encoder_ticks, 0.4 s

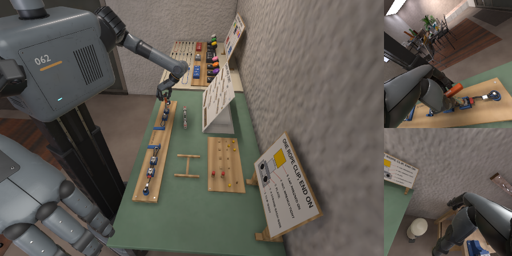R joints 27 50 8 138 55 -115 40, 477 -283 532, 0 0 -100, 100 0 0, 96, tips 17 -13 122, 29 106 123, 6 107 125, -18 107 121. L joints -54 48 20 115 75 -101 -150, 69 496 131, 1 0 -100, 75 66 0, 20, tips 17 -28 123, 25 -65 124, 6 -65 124, -13 -40 67. Torso joints 863. Base. Camera 671 -299 794, -34 65 -68, 88 47 2
2350,2622,2134,3615,2671,738,2502,96,17,-13,122,29,106,123,6,107,125,-18,107,121,1429,2595,2271,3353,2897,904,338,20,17,-28,123,25,-65,124,6,-65,124,-13,-40,67,863,0,0,2048

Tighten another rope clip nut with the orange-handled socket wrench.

2350,2622,2134,3615,2671,738,2502,96,17,-13,122,29,106,124,6,107,125,-18,107,121,1429,2595,2272,3354,2898,904,338,11,17,-33,123,25,-59,124,6,-59,124,-13,-40,67,863,0,0,2048
